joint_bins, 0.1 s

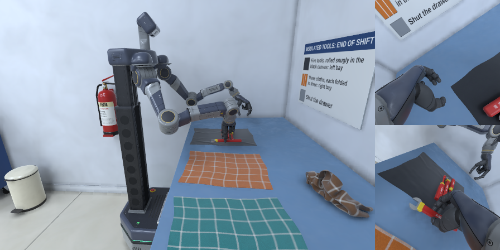R joints 46 53 -69 72 83 -84 -73, 500 -176 869, 0 0 -100, 1 100 0, 13, tips 16 33 124, 25 60 125, 6 61 125, -10 43 56, -22 42 51. L joints 24 48 -34 68 36 -71 5, 652 179 923, -3 -20 -98, -99 14 0, 39, tips 15 -20 124, 24 -74 126, 6 -74 125, -10 -40 66, -22 -39 59. Torso joints 602. Base. Camera 420 -1226 1282, -12 95 -30, 99 11 -4

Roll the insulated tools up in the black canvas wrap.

128 128 127 133 126 133 139 0 128 128 128 128 128 128 128 128 128 128 128 128 128 128 128 128 128 128 128 128 128 128 105 128 128 128 128 128 128 128 128 128 128 128 128 128 128 128 128 128 128 128
